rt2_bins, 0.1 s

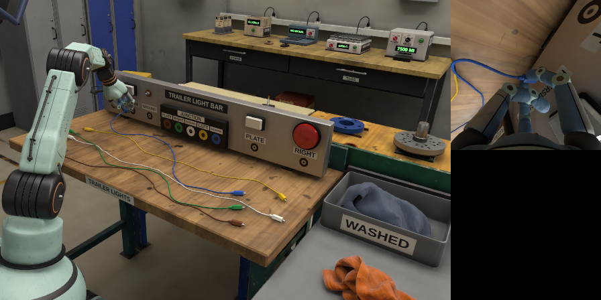R 585 335 926, 45 0 -89, 89 -1 45, 18, tips 0 27 100, 12 3 142, -12 3 142. Base. Camera -487 -884 1485, 76 50 -42, 57 -82 4

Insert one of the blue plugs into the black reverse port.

0 129 129 125 128 128 128 249 128 128 128 128 128 128 128 128 128 128 128 128
